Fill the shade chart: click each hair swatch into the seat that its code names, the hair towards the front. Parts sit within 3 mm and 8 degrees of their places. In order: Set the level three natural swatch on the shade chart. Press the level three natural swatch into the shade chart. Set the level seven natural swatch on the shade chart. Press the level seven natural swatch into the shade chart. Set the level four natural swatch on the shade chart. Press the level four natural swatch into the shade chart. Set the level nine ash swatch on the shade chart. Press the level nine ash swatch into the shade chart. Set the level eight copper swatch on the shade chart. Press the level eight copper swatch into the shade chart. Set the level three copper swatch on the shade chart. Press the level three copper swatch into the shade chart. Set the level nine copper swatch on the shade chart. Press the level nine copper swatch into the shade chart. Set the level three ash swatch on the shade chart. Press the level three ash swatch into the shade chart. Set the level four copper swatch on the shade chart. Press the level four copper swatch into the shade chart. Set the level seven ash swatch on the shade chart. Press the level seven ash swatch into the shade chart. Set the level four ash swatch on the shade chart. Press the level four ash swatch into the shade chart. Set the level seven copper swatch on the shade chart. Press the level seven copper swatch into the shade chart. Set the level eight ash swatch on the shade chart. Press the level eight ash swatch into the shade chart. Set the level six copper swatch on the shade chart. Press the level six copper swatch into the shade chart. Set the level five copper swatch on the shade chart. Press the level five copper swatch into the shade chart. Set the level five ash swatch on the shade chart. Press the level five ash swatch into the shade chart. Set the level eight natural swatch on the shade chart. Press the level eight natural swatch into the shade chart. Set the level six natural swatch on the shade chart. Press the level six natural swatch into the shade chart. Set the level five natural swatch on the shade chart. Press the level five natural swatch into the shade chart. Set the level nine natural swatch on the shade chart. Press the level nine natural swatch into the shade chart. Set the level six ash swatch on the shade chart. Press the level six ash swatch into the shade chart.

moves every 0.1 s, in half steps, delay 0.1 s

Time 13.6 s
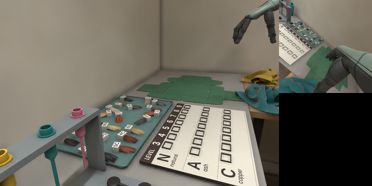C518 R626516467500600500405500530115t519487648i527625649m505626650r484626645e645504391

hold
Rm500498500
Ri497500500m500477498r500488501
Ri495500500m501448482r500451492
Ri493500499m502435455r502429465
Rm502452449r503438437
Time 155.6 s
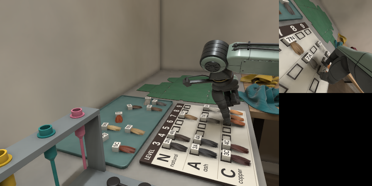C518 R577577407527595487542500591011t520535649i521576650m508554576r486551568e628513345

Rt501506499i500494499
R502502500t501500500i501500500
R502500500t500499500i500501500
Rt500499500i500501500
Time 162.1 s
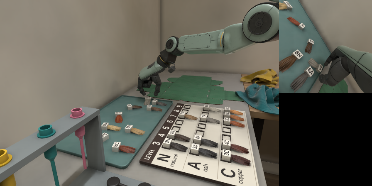C518 R511575476506596529402500521023t520527649i520585650m508553589r486549580e589500391

R491506498
R484514493498498500500
R489520494
R495524497t500503500i500498500
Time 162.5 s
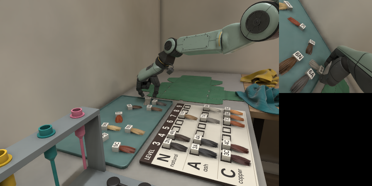C518 R509578475506596528402500520023t520527649i520585650m508553589r486549580e587499392

R498516498t500506500i500495500
R500506500t500509500i501491500
R500502500t500511500i501489500
Rt500503499i500497499
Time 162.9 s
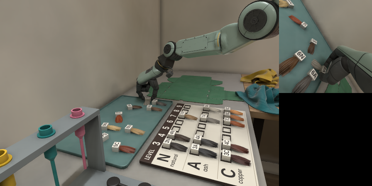C518 R509581475506596528402500520013t520533649i520579650m508553589r486549580e586498393

Rt501507498i501493498m500500498r500500498
Rt501513496i502487496m500500496r500500496
R500496500t501516495i502485495
R502478500t501516496i502484496m500500496r500500496
R504458497500496500500m500500496r500500497
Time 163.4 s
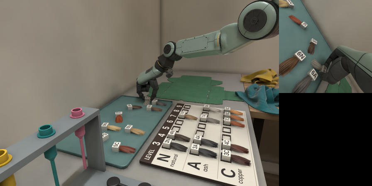C518 R509580475506596528402500520011t520535648i521577650m508553586r486549576e586498393

R514448489500482500500m500500496r500500497
R526448478500468500500m500500496r500501497
R542464467500464500500
R552482456500464500500m500500496r500501497
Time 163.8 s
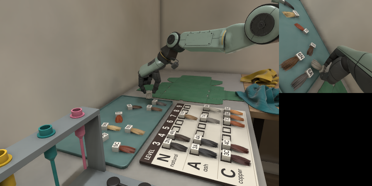C518 R511570472502596529400500508011t519535648i521577650m508553581r486549573e591501389

R559494451498464500500
R559496451498462500500m500500497r500501497
R558500453498462498500m500501498
R558502453498462498500
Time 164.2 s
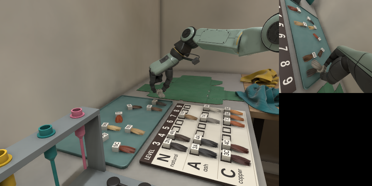C518 R523567462493595529402499480011t519536648i521577650m508553577r486550570e600506383

R560502453498462498500t502516495m500501499r500501499
R557502451498464498500
R557502451498464498500
R559502451498462500500
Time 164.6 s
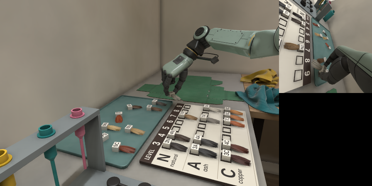C518 R535567452486596526412500453011t519536648i520577650m508554576r486551568e606509378

R558504453500462500500
R558506453500464498500
R558506453498464498500
R557506451498462498500
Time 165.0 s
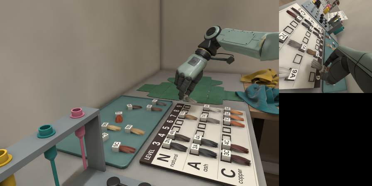C518 R548568441479595522428500431011t519536648i520577650m508554576r486552568e610510373

R558510453498462498500
R554514456498464498500
R544520464500470498500
R530526475500476498500
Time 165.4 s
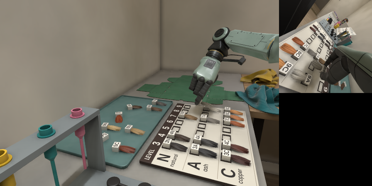C518 R560569430474595515450500414011t519536648i520577650m508554576r486552568e613511369

R516518487
hold
hold
hold
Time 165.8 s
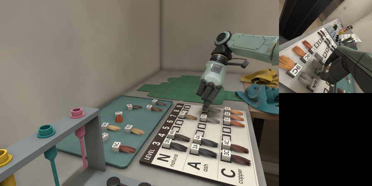C518 R564573427473596512459500409011t519536648i520577650m508554576r486552568e613512368

R500514498500502498500
R502524498500506498500
R502522498
R500518500
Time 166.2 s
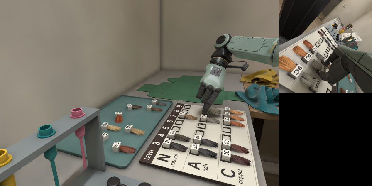C518 R564576426474596512457500410011t519536648i520577650m508554576r486552568e613512368

R500518500t502515496
R500516500t502511497i502488496
R500506500t501504499i501496499
R500500500t500499500i500501500
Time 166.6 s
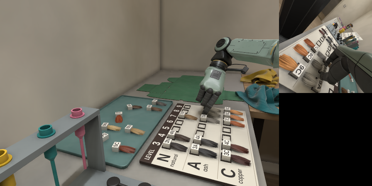C518 R564578426474596512457500410011t519536648i521577650m508554576r486552568e613512368

hold
Rt500499500i500501500
Rt500499500i500501500
Rt500497500i499503500
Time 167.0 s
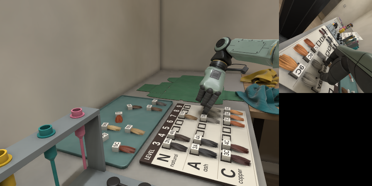C518 R564578426474596512457500410014t519534648i520579650m508554576r486552568e613512368

Rt500496500i499504500
Rt500497500m500500501r500499501
Rt500499500i500501500m500499506r500498506
R500496500
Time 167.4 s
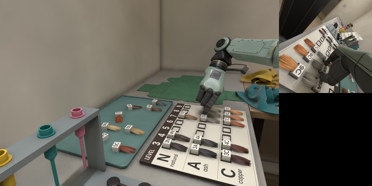C518 R564579426474596512457500410018t519531648i520582650m508554576r486551568e613512368

R500480500m500499506
R502466502r500499503
R513474516509500496500m500500503r500499504
R524492528515500493500m500500503r500499504
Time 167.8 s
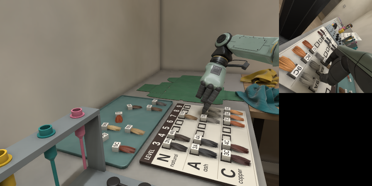C518 R564574427475596513457501410018t519531648i520583650m508553583r486549574e614512368

R519510523511500494500r500500504
R509522512m500500503
R506534507i500499500
R506546507m500500503
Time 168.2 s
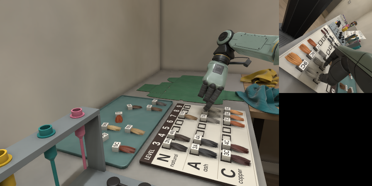C518 R568574431477595519457508410019t519531648i520584650m508553586r486549579e614512368

R504548507i500497500
Ri500496500
hold
Ri501495501
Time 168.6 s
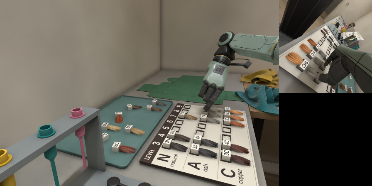C518 R568575431475595517457504410019t519531648i520585649m508553589r486549579e614511370

Ri501494501
Ri501493501
R500530502i501493501
R497504496t501496500i501496501
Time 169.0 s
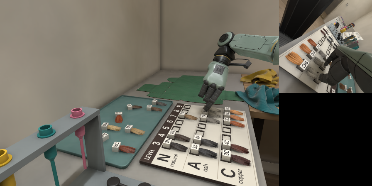C518 R568575431474595516457504410019t519531648i520585650m508553589r486549579e614511370

R487488497509506492500m499500501
R473476499505512497500t500497500
R449474498502520500500i500502500
R420484498502528500500i499503499
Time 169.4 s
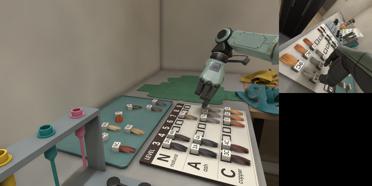C518 R564571431479596520451507413021t520527648i521581651m508552589r486549579e614512367

R400494502500532502500i499503499r500500501
R393498504498534502500
R391498504499534504500
R390498503499534506500
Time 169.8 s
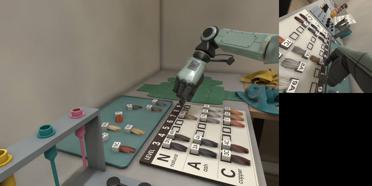C518 R542570432485596524431507428022t519527648i520584650m508553590r486549580e610511368

R392498502499534506500
R392500502499534504500
R391502504499534504500
R389504505499536506500
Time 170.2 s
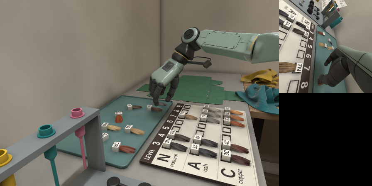C518 R519570433490596527415505448022t519527648i520584650m508553590r486549580e603510370

R388502503499536506500
R390502503499534506500
R395506504501534506500
R398510503501532506500
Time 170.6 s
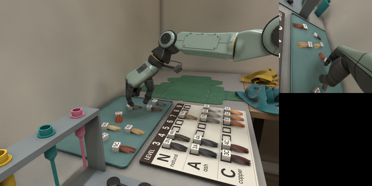C518 R495571434494596528404502472022t519527648i520584650m508553590r486549580e592507374

R417516503501526506500
R443522502501520504500
R469520500500512502500
hold
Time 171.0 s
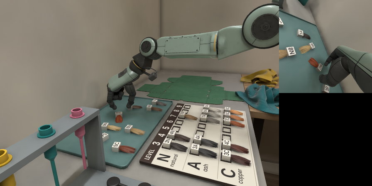C518 R479575434498596529400501490022t519527648i520584650m508553590r486549580e580502377

hold
R502500500500500502500
hold
R495504497
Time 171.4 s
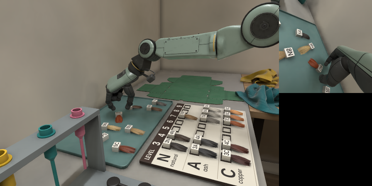C518 R479575434497596529400500491022t519527648i520584650m508553590r486549580e579501377

R490510492500498502500
R490518490
R494526493i499501500
R497522496t500503500i500498500
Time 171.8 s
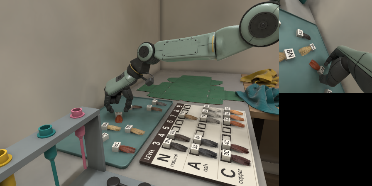C518 R477578433496596529400499490022t519527648i520584650m508553590r486549580e578501377

R500510500t500507500i500494500
Rt500510500i501491500
Rt500510500i501489500
Rt500502500i500498500r500500499
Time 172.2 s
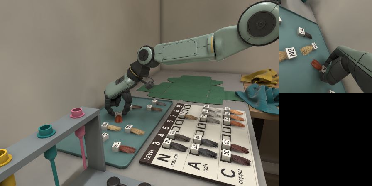C518 R477580433496596529400499490013t519534648i520579650m508552589r486549580e577500378

Rt501507498i501493498m500500497r500500497
Rt501513496i502487496m500500496r500500496
Rt502514496i502486496
Rt501516496i502484496m500500496r500500497
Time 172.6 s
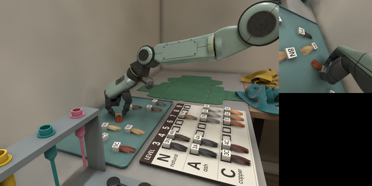C518 R477580433496596529400499490011t519535648i521577650m508553587r486549577e577500378

R502500500m500500496r500500497
Rr500500497
Rt502516496m500500496r500501497
Rr500501497
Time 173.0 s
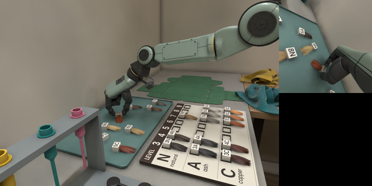C518 R477580433496596529400499490010t519536648i521577650m508553582r486549573e577500378

Rm500500496r500501497
R500496500
R500478500m500500497r500501497
R506458499500496500500
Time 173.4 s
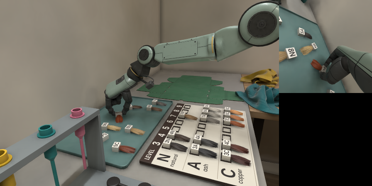C518 R477580433496596529400499490010t519536648i521577650m508553578r486550570e578500378

R527446490502486500500m500501498r500501498
R551446481500478500500
R576464472500474500500
R593484466500470498500
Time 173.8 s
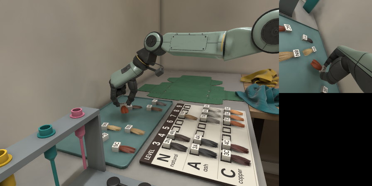C518 R484568430492595529402499479011t519536648i520577650m508554576r486551568e585504374

R600494463498470498500
R600498463498470498500
R600502461500470498500
R600502461500470498500
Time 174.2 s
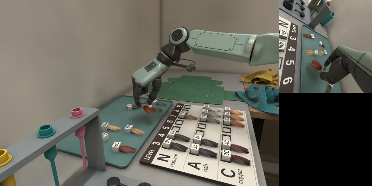C518 R506567421486595527410499457011t519536648i520577650m508554576r486551568e601510366

R600502463498470498500
R600502463498470498500
R600504463500470498500
R600504463500470498500
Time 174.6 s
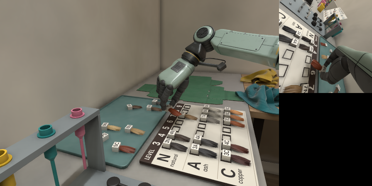C518 R528567413480595523422499438011t519536648i520577650m508554576r486551568e613513357

R600504463498470498500
R600506463498470498500
R600508463500470498500
R599508463499470496500
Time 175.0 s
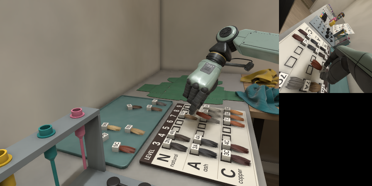C518 R550567404475595518438498421011t519536648i520577650m508554576r486551568e621513347

R593512464499472496500
R583516468499474496500
R561522477500480498500
R538524486500486498500
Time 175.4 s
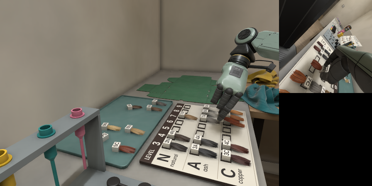C518 R568570396472595513455499411011t519536648i520577650m508554576r486551568e623513339

R517516492
hold
R500502500
hold
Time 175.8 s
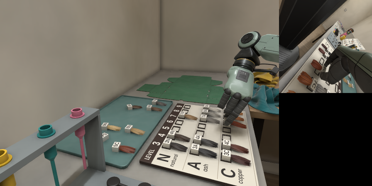C518 R572572395472595511459499409011t519536648i520577650m508554576r486551568e623513337

hold
hold
R500512498500504498500
R500522498500506498500
R500522498
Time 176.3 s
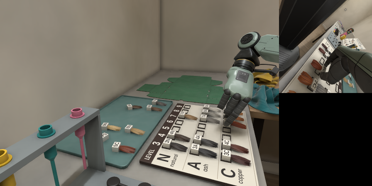C518 R572574395473596512458499409011t519536648i520577650m508554576r486551568e624513337

R500518498500502500500t502514496
R500518500i502486495
R500516500t502510498i502490497
R500506500t500503499i500497499
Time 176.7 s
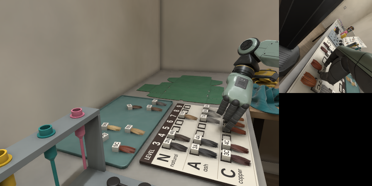C518 R572578395473596512456499410011t519536648i521577650m508554576r486551568e624513337

R500500500t500498500i500501500
R500500500t500498500i500502500
R500500500t501498500
Ri500502500
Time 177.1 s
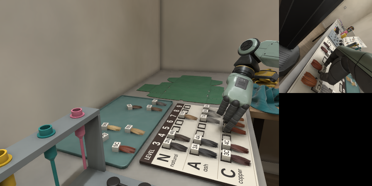C518 R572578395474596512456499410014t519534648i520579650m508554576r486551568e624513337

Rt500497500i499503500
Rm500499502r500499502
R500496500m500499507r500498506
R500482500m500498509r500497508
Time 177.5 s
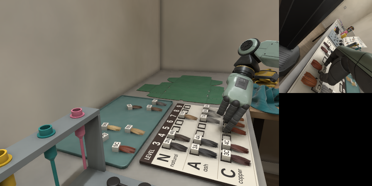C518 R572578394474596512456499410018t519531648i520582650m508554576r486551568e624513337

R503468504m500498506r500498508
R514474518507500496500m500500506r500499506
R525492530515500493500i500499500m500502504r500500504
R519510523m500502504
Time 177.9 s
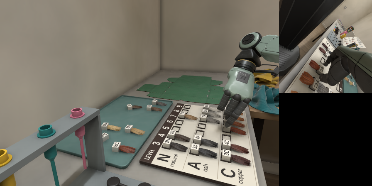C518 R573573396475596514456502410018t519531648i520583650m508551585r487548577e624513336

R508522511m500500503
R504530507m500500502
R506542507
R506542507
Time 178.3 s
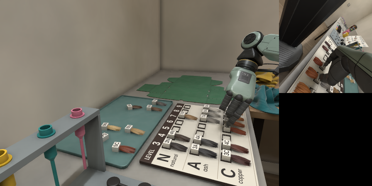C518 R576575399475595517457505410019t519531648i520584650m508552589r486548579e623512337

R503540505i500497501
Ri500496501
Ri501495501
Ri501494501
